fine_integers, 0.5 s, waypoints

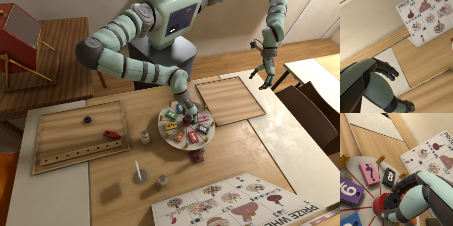R 491 -286 101, -1 0 -100, 100 -1 -1, 39, tips 12 13 105, 18 65 105, 3 65 105. L 595 42 192, -9 -28 -96, -94 33 -1, 57, tips 13 -4 104, 18 -74 105, 4 -74 105. Base. Camera 684 -635 706, -37 42 -83, 68 73 7
49105,-28603,10067,-22244,-22101,187,3919,1221,1322,10469,1790,6507,10549,286,6495,10549,59530,4229,19211,16673,-23619,2618,5744,1272,-421,10425,1768,-7421,10503,372,-7430,10541,0,0,0

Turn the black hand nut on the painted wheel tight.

48980,-28789,10050,-10340,-29594,156,3923,1295,1352,10473,1792,6548,10546,385,6514,10549,59579,4252,19172,16680,-23620,2609,5787,1283,-416,10424,1764,-7441,10502,376,-7449,10543,-16,-3,-2
